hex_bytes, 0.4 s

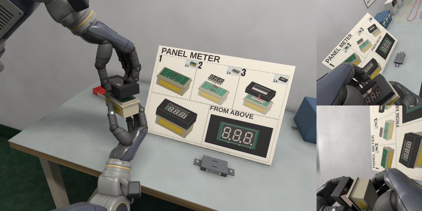R -74 254 415, -43 -74 52, 75 3 66, 36, tips 12 22 124, 21 72 125, 4 73 126, -13 74 122, -28 68 109. L -74 200 418, 8 99 -10, -83 1 -56, 41, tips 16 -16 125, 21 -73 125, 4 -72 125, -13 -71 122, -28 -87 110. Base. Camera 442, 3 52 85, 100 -6 0

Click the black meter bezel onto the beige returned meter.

800800800800800800C818008008008008008008008008008008008008008008008018098CD7FC804811B95800800800800800800800800800800800800800800800800800800
